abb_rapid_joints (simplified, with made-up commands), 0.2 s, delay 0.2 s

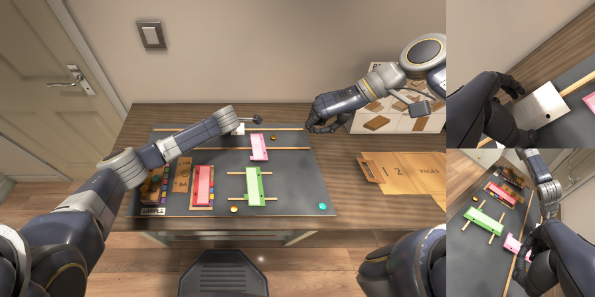R joints 70 94 -82 89 127 -82 -65, 434 -264 1097, 0 0 -100, 9 100 0, 0, tips 18 39 106, 19 51 107, 6 43 68, -10 41 61, -22 40 55. L joints 5 57 -72 68 12 -69 64, 623 -24 918, 16 1 -99, -99 0 -16, 63, tips 15 -9 125, 24 -87 126, 7 -86 126, -10 -40 66, -21 -39 60. Torso joints 626. Base. Head 0 54. Camera 105 -2 1478, 59 0 -81, 0 -100 0
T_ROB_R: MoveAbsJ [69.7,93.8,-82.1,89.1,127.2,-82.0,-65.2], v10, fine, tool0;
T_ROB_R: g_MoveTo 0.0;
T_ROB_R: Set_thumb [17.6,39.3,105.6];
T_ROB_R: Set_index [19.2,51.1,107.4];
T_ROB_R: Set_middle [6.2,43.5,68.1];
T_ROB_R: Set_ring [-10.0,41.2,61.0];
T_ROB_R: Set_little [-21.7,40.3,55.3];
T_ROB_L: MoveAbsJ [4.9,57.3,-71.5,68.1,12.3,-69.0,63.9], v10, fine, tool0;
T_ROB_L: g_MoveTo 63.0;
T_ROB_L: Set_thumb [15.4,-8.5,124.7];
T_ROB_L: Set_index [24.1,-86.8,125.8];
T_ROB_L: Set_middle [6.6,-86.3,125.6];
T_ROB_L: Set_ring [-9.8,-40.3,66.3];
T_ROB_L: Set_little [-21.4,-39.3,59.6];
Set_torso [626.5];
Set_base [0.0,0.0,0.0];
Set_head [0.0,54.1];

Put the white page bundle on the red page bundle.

T_ROB_R: MoveAbsJ [70.0,93.8,-81.9,89.4,127.3,-82.0,-65.1], v10, fine, tool0;
T_ROB_R: Set_thumb [17.8,40.7,104.8];
T_ROB_R: Set_index [20.2,49.8,106.9];
T_ROB_R: Set_middle [6.1,43.6,68.8];
T_ROB_R: Set_ring [-10.0,40.9,61.6];
T_ROB_R: Set_little [-21.2,39.5,56.0];
T_ROB_L: MoveAbsJ [2.7,60.8,-68.6,62.9,23.3,-72.2,57.7], v150, fine, tool0;
T_ROB_L: g_MoveTo 57.6;
T_ROB_L: Set_thumb [16.0,-13.0,124.4];
T_ROB_L: Set_index [24.1,-86.9,125.8];
T_ROB_L: Set_middle [6.6,-86.4,125.6];
T_ROB_L: Set_little [-21.1,-39.4,59.0];
Set_base [0.1,0.1,0.0];
